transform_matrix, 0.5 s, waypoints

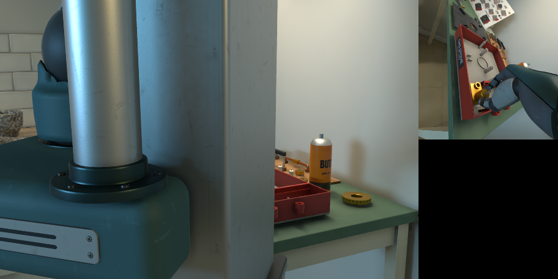R -1 -430 85, -10 -5 -99, -4 -100 5, 9, tips 16 31 124, 15 66 125, 7 45 63. Base. Camera -238 460 383, 31 -93 -19, -95 -31 -1
matrix: 0.994 -0.041 -0.101 -0.001 -0.046 -0.998 -0.047 -0.430 -0.098 0.051 -0.994 0.085; gripper: 0.009; thumb: 0.016 0.031 0.124; index: 0.015 0.066 0.125; middle: 0.007 0.045 0.063
base: 0.000 0.000 0.000

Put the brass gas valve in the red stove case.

matrix: 0.994 -0.014 -0.110 0.001 -0.018 -0.999 -0.036 -0.430 -0.109 0.037 -0.993 0.069; gripper: 0.000; thumb: 0.018 0.049 0.119; index: 0.018 0.048 0.119
